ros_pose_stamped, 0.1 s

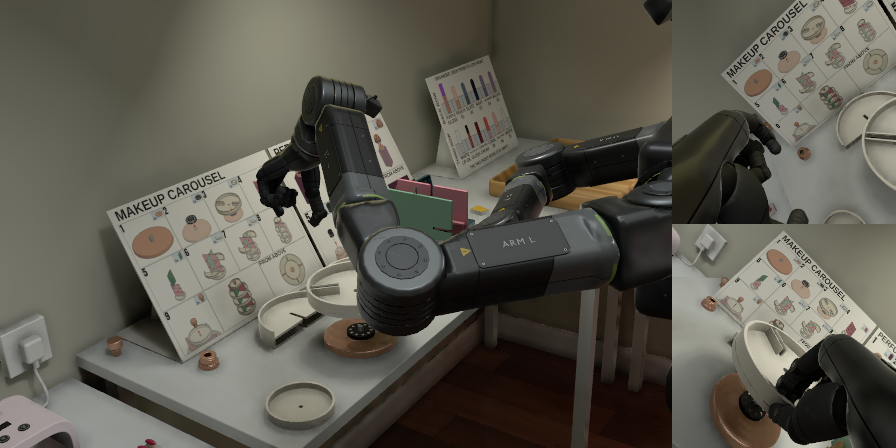R 472 102 897, 44 0 -90, 89 13 43, 0, tips 15 40 124, 20 54 125, 6 52 125, -13 54 122, -28 50 109. L 559 253 1080, 0 0 -100, -99 14 0, 39, tips 15 -9 115, 15 -84 117, 6 -43 74, -10 -40 66, -21 -39 60. Base. Camera -147 1146 1524, 54 -76 -37, -83 -56 -6
right_pose: {position: {x: 0.4720, y: 0.1021, z: 0.8972}, orientation: {x: 0.641, y: 0.734, z: 0.149, w: 0.169}}
right_gripper: {position: 0.0000}
right_thumb: {thumb_x: 0.0152, thumb_y: 0.0396, thumb_z: 0.1237}
right_index: {index_x: 0.0201, index_y: 0.0541, index_z: 0.1251}
right_middle: {middle_x: 0.0057, middle_y: 0.0515, middle_z: 0.1252}
right_ring: {ring_x: -0.0126, ring_y: 0.0541, ring_z: 0.1218}
right_little: {little_x: -0.0277, little_y: 0.0499, little_z: 0.1090}
left_pose: {position: {x: 0.5594, y: 0.2529, z: 1.0804}, orientation: {x: -0.656, y: 0.755, z: -0.002, w: 0.001}}
left_gripper: {position: 0.0394}
left_thumb: {thumb_x: 0.0151, thumb_y: -0.0094, thumb_z: 0.1155}
left_index: {index_x: 0.0147, index_y: -0.0843, index_z: 0.1167}
left_middle: {middle_x: 0.0062, middle_y: -0.0432, middle_z: 0.0743}
left_ring: {ring_x: -0.0099, ring_y: -0.0402, ring_z: 0.0656}
left_little: {little_x: -0.0215, little_y: -0.0389, little_z: 0.0595}
base: {forward: 0.0000, left: 0.0000, turn_left: 0.000}

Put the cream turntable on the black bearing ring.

right_pose: {position: {x: 0.4723, y: 0.1022, z: 0.8561}, orientation: {x: 0.657, y: 0.718, z: 0.153, w: 0.173}}
right_thumb: {thumb_x: 0.0134, thumb_y: 0.0694, thumb_z: 0.1086}
right_index: {index_x: 0.0195, index_y: 0.0321, index_z: 0.1136}
right_middle: {middle_x: 0.0047, middle_y: 0.0416, middle_z: 0.1192}
right_ring: {ring_x: -0.0116, ring_y: 0.0481, ring_z: 0.1198}
right_little: {little_x: -0.0277, little_y: 0.0500, little_z: 0.1090}
left_pose: {position: {x: 0.5595, y: 0.2531, z: 1.0803}, orientation: {x: -0.656, y: 0.755, z: -0.002, w: 0.002}}
left_gripper: {position: 0.0392}
left_thumb: {thumb_x: 0.0150, thumb_y: -0.0093, thumb_z: 0.1155}
left_index: {index_x: 0.0148, index_y: -0.0845, index_z: 0.1162}
left_middle: {middle_x: 0.0063, middle_y: -0.0433, middle_z: 0.0736}
left_ring: {ring_x: -0.0099, ring_y: -0.0402, ring_z: 0.0652}
left_little: {little_x: -0.0213, little_y: -0.0389, little_z: 0.0595}
